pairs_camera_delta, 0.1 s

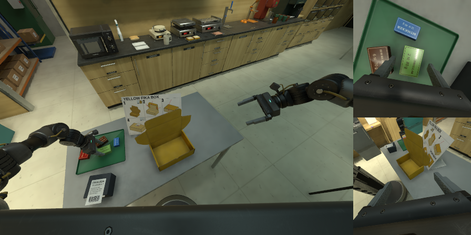R 329 -23 572, -83 35 44, -1 -80 60, 110. L -509 211 799, 28 50 82, 46 69 -57, 83. Base. Camera 807, 0 -64 -77

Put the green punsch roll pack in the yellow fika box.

R: position x=+0 y=+0 z=-1 | L: position x=+0 y=+16 z=+18 rotation rx=+0.1 ry=-0.2 rz=+0.1 | base forward=+0 left=+0 turn_left=+0.0
